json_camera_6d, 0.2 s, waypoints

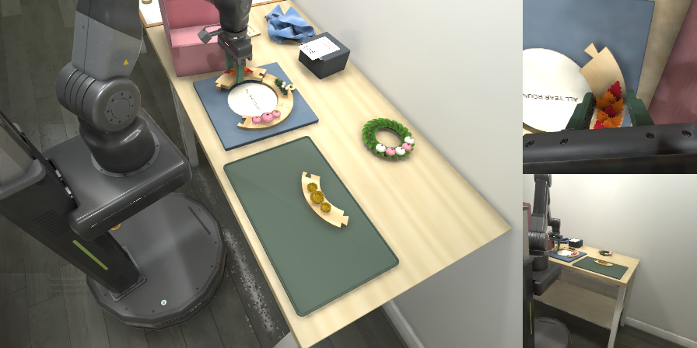R -80 -305 940, -6 55 83, -57 -70 43, 44. Base. Camera 665, 6 -55 -83
{"arm": {"position": [-0.080, -0.305, 0.940], "rotation": [-0.819, 0.446, -0.362, -0.570, -0.703, 0.425], "gripper": 0.044}, "base": [0.000, 0.000, 0.000]}

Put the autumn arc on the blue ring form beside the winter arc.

{"arm": {"position": [-0.080, -0.302, 0.943], "rotation": [-0.819, 0.446, -0.361, -0.570, -0.703, 0.425], "gripper": 0.034}, "base": [0.000, 0.000, 0.000]}
